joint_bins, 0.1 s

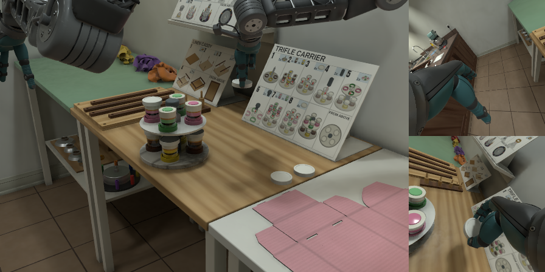R joints -36 34 -25 132 -26 -95 104, 230 -291 229, 0 0 -100, 42 -91 0, 50, tips 15 13 124, 24 78 125, 6 78 125, -10 43 56. L joints 28 15 -32 82 8 -66 31, 632 148 282, 0 0 -100, -100 0 0, 96, tips 15 12 123, 21 -106 124, 4 -106 125, -13 -107 122. Torso joints 768. Base. Camera -246 750 551, 46 -79 -40, -87 -50 -1

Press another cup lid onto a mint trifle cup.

142 127 125 123 133 129 116 94 128 128 128 128 128 128 128 128 128 128 128 128 128 128 128 128 128 128 128 255 128 128 128 128 128 128 128 128 128 128 128 128 128 128 128 128
